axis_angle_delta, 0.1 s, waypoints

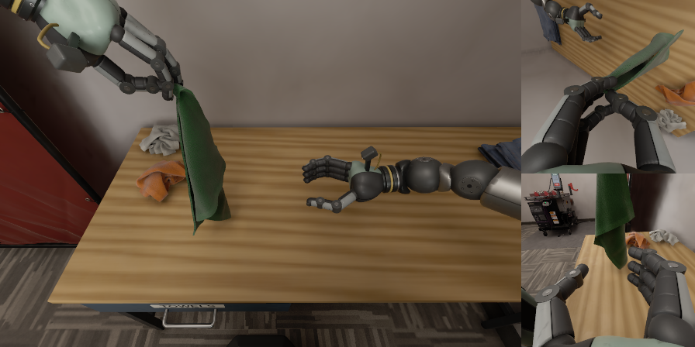R 461 -118 1021, 3 98 -22, 100 -2 4, 59, tips 0 -39 145, 23 38 147, 0 38 147, -23 38 147. L 475 148 1266, 27 -57 -78, -10 78 -61, 1, tips 0 5 143, 23 4 143, 0 -14 150, -23 8 141. Base. Head 0 49. Camera 132 0 1443, 66 0 -75, 0 -100 0

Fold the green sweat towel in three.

right position: -0.2 0.1 0.3; rotation: 0.80 0.39 0.46 1.1; gripper: 5.9; thumb: 0.0 -0.1 0.0; index: 0.0 0.0 0.0; middle: 0.0 0.0 0.0; ring: 0.0 -0.1 0.0
left position: -0.4 0.2 0.4; rotation: 0.30 -0.52 -0.80 14.3; gripper: 0.0; thumb: 0.0 -1.8 -1.0; index: 0.0 0.4 -0.2; middle: 0.0 2.1 -0.9; ring: 0.0 0.0 0.0
base: 0.0 0.0 0.0
head: 0.0 0.1
